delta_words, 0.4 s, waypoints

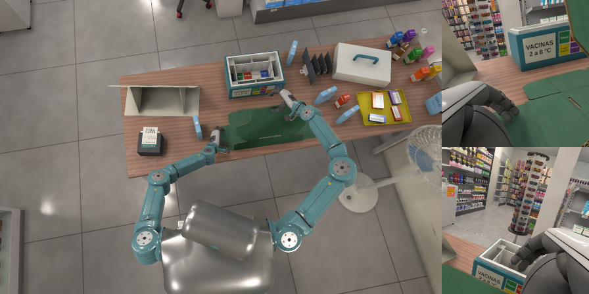R 244 1218 596, -52 84 12, -15 -23 96, 60, tips 15 9 124, 21 84 125, 4 84 125. L 25 1481 511, 50 84 21, 27 9 -96, 60, tips 21 -13 124, 21 -89 126, 6 -87 124. Base. Camera 2278, 0 96 30, 100 0 0

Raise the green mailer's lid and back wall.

R right 2 near 8 tipaway 0 close 1t500501501i500500500m500498500 L right 1 down 15 near 4 tipnear 1 tipleft 1 open 8t494506501i500500500m498498502
